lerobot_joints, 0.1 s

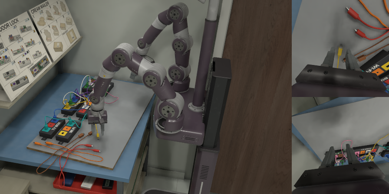R joints 17 1 3 142 8 20 -20, 333 -260 207, 25 -2 -97, 9 100 0, 36. L joints -7 34 17 107 2 22 -64, 426 143 54, 0 -1 -100, 93 36 0, 36. Torso joints 749. Base. Camera -16 1422 1074, 13 -85 -51, -98 -19 6
{"right_j1.pos": 17.0, "right_j2.pos": 0.7, "right_j3.pos": 2.6, "right_j4.pos": 142.5, "right_j5.pos": 8.5, "right_j6.pos": 20.3, "right_j7.pos": -19.7, "right_grip.pos": 39, "left_j1.pos": -6.7, "left_j2.pos": 34.1, "left_j3.pos": 17.2, "left_j4.pos": 106.9, "left_j5.pos": 1.9, "left_j6.pos": 21.6, "left_j7.pos": -63.9, "left_grip.pos": 38, "t1.pos": 749.2, "forward.pos": 0.0, "left.pos": 0.0, "turn_left.pos": 0.0}

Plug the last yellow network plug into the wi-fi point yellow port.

{"right_j1.pos": 17.0, "right_j2.pos": 0.7, "right_j3.pos": 2.6, "right_j4.pos": 142.4, "right_j5.pos": 8.4, "right_j6.pos": 20.3, "right_j7.pos": -19.6, "right_grip.pos": 39, "left_j1.pos": -6.5, "left_j2.pos": 34.8, "left_j3.pos": 17.6, "left_j4.pos": 106.6, "left_j5.pos": 0.0, "left_j6.pos": 21.0, "left_j7.pos": -62.3, "left_grip.pos": 23, "t1.pos": 749.1, "forward.pos": 0.0, "left.pos": 0.0, "turn_left.pos": 0.0}
